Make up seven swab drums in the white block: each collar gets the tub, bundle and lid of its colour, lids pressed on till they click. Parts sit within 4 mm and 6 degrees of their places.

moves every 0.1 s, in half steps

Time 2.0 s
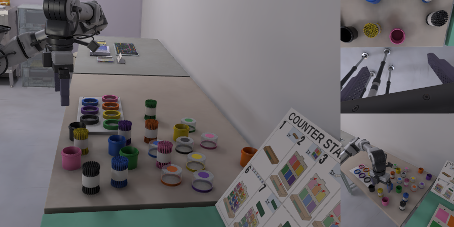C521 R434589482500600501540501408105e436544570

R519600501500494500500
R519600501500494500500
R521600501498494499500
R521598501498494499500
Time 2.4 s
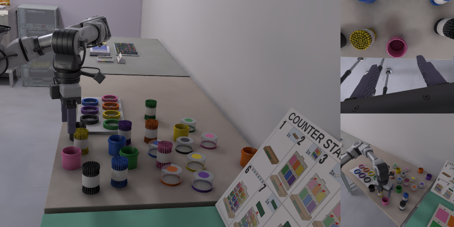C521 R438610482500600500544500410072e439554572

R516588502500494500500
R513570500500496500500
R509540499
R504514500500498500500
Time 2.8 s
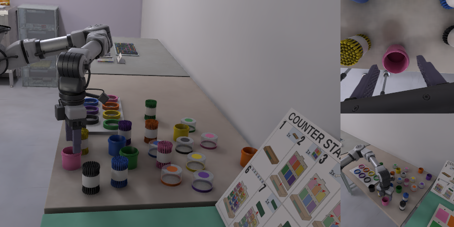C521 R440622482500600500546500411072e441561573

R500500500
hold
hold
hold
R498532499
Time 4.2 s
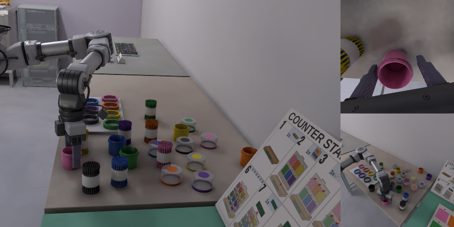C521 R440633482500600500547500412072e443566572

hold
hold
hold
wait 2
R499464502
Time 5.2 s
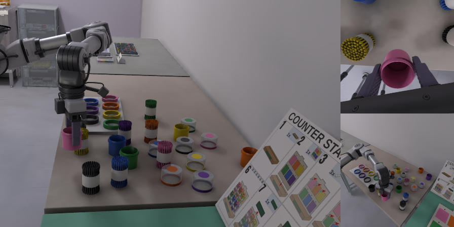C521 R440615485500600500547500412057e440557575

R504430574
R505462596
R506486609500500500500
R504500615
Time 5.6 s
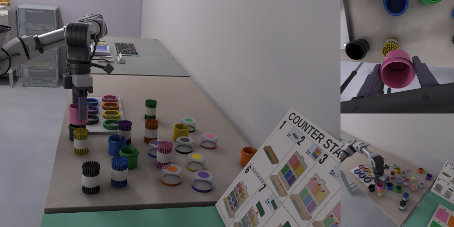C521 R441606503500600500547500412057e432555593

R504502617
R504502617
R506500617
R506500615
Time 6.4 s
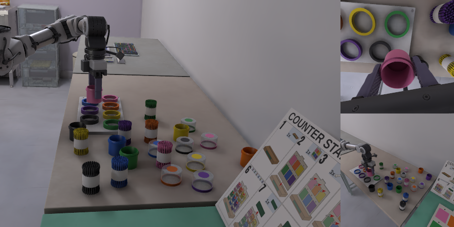C521 R443606552500600500547500411057e399562630

R504506615e407516549
R506506615e405496537
R506506615e410492529
R506506615e421506524
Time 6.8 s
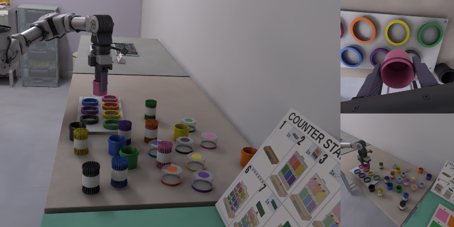C521 R444607576500600500547500411057e379563638

R504510615
R506512617
R504514615e441506510
R504518615e443488504
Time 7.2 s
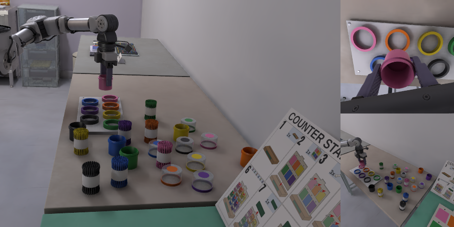C521 R445610600500600499546500411057e366567641

R506520611e456494503
R505528596e471512504
R503534573
R502534541
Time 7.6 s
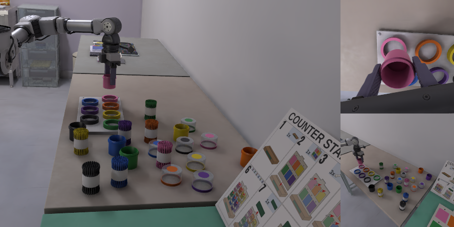C521 R446616620500600500547500411057e359568642

R501530513
R502520501
hold
hold
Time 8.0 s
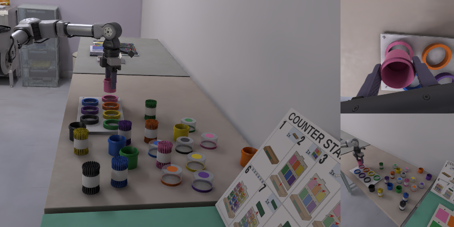C521 R446620622500600500547500411057e358570642

hold
hold
R501520496
R502540494
R502546494
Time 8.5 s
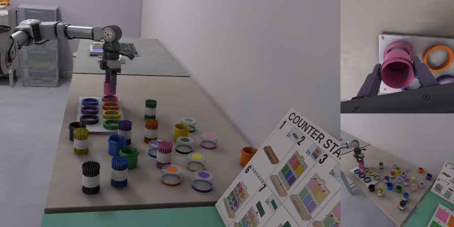C521 R446624621500600500547500411057e358572643

R501540498
R500528500
R500516500500500500515
R500506500
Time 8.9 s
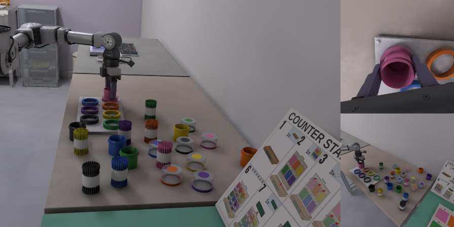C521 R446630621500600500546500411057e359575643

hold
hold
hold
hold
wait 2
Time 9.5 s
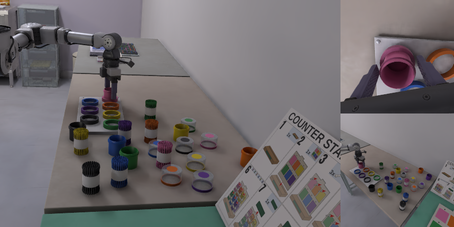C521 R446630621500600500546500411072e358575643

R500464500
R499430491
R493432455
R488458412
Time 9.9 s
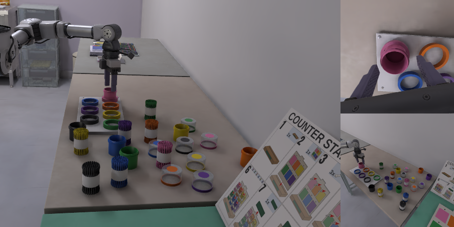C521 R446620617500600500547500412072e359570642

R485478390
R484486383
R482490382498500499500
R484494383
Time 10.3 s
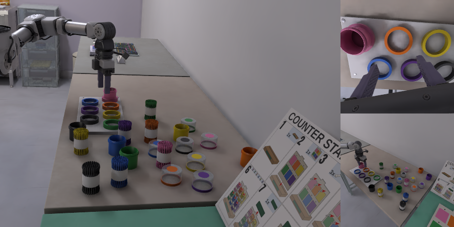C521 R442616594500600500547500411072e365566641

R484496383
R484498383
R484500383
R484502383
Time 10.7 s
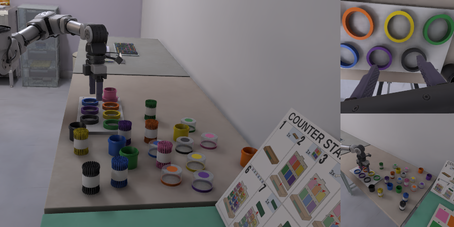C521 R439616570500600500547500412072e379561638

R482504382
R482506382
R484510383
R484514387
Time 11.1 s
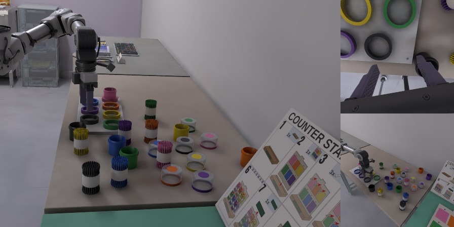C521 R435617545500600500547500412072e399556628

R486520401
R489522421
R493516455
hold
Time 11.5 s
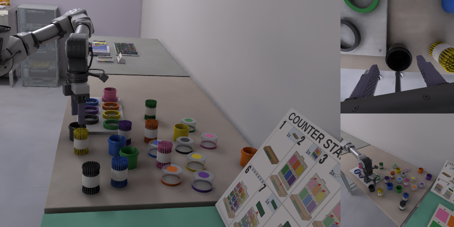C521 R433621529500600500547500412072e413554617

hold
hold
R500534500
R500566500
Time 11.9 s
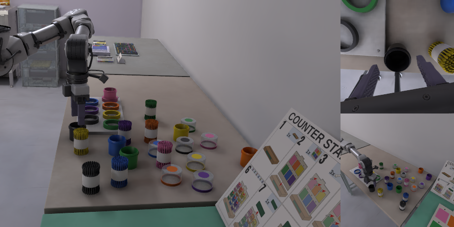C521 R433624529500600500547500412072e414555617

R500564500
R500542500
R500518500
R500506500
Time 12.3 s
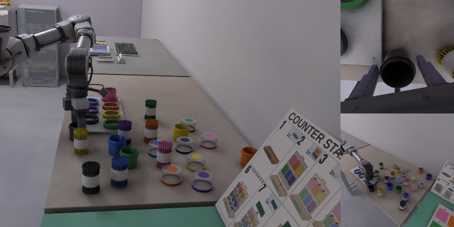C521 R433633528500600500547500411072e416559617

hold
R500500500500500500484
hold
hold
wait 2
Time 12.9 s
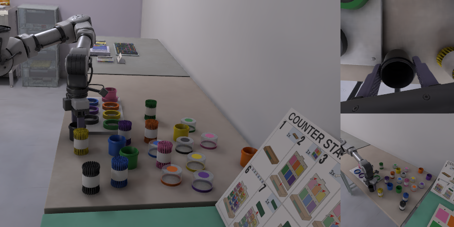C521 R433633529500600500547500411057e416559617

hold
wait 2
R501472503
R501444509
R503426527
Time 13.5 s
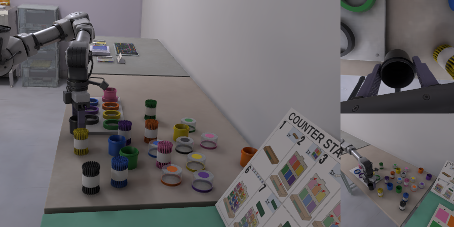C521 R433626530500600500547500411057e414557617

R506426547
R508436569
R509452584
R510474593
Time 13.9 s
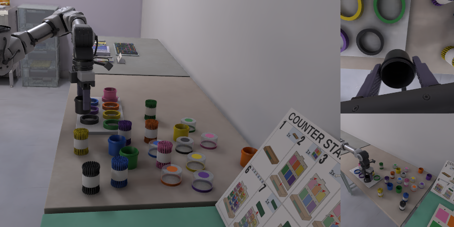C521 R435614545501600500547499411057e400554627

R510490593
R509508580
R507520562
R504528536
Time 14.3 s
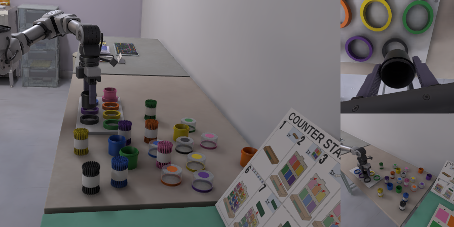C521 R436616560500600499547499412057e386560635

R501528513502500501500
R500520500
R501510498
hold
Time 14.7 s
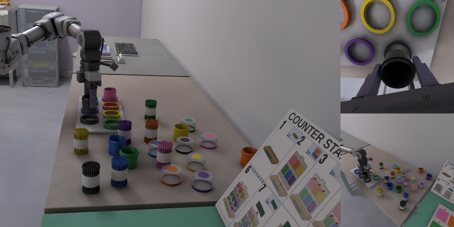C521 R436619561500600500546500411057e385562636

hold
hold
R499522497
R499544497
R499550497
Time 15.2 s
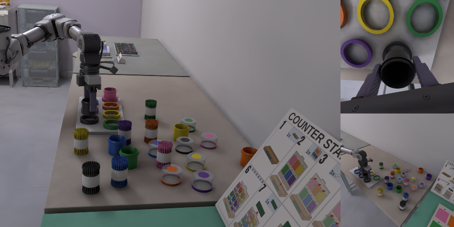C521 R436624560500600500546500411057e386563636

R500540500
R500528500
R500516500500500500514
R500506500
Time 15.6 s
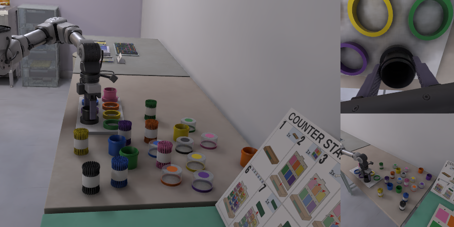C521 R436630560500600500546500411057e387566636

hold
hold
hold
hold
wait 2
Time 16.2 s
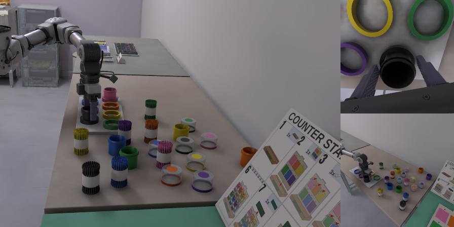C521 R436630560500600500546500411071e387566636

R500466500
R504436495500498500500
R521436467500486500500
R540456434500472500500
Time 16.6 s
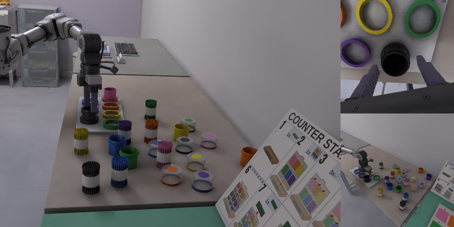C521 R438621558500600500550500413071e389561634

R552474413500464500500
R556484408500462500500
R556492408500462500500
R555494409500462500500
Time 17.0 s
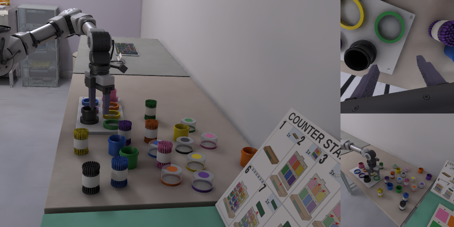C521 R449617539500600500571500430071e409554620

R555496409500462500500
R555498409498462499500e574502421
R556504408498462499500e574524421
R554514411498464499500
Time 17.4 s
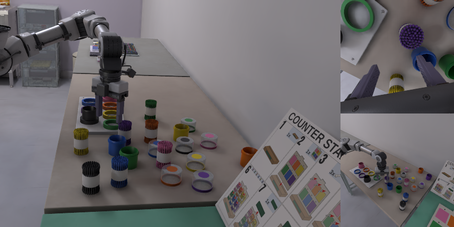C521 R461616520499600500588501452071e425554603

R547526426500470500500
R536530443501476498500
R520522469501486498500
R506510489
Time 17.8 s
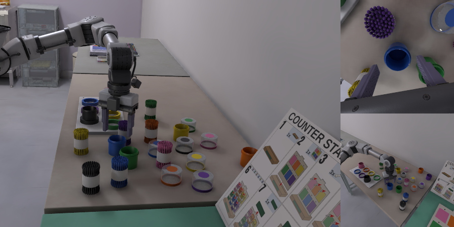C521 R468621508500600501595501468071e434557591

R500502500
R500500500498500499500
R500504500
R499532504
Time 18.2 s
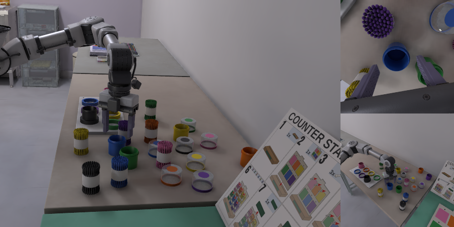C521 R468622507500600500595500469071e434557591

R498560506
R500560504
R500540500
R500518500
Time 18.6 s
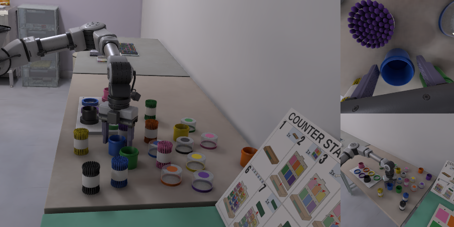C521 R468633508500600500595500469071e435562592

hold
hold
R500500500500500500484
hold
hold
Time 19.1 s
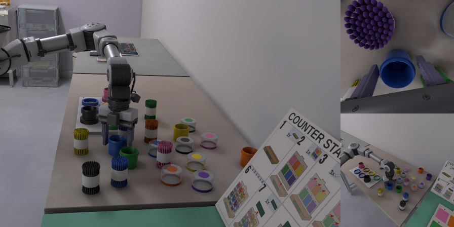C521 R468633508500600500595500469068e435563592

hold
hold
hold
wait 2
R500464500
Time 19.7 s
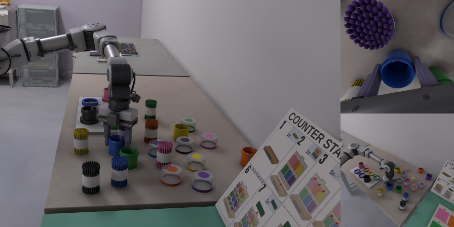C521 R468633508500600500595500469057e435563592

R499426502
R498396506
R493396514
R481426546
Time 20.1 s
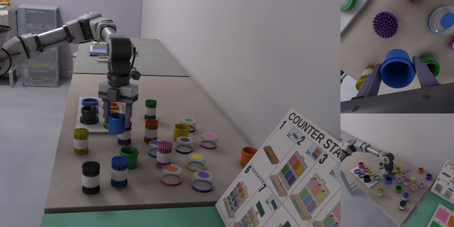C521 R467613510500600500595500469057e432554593

R466464581
R458490602
R456498607
R454502607
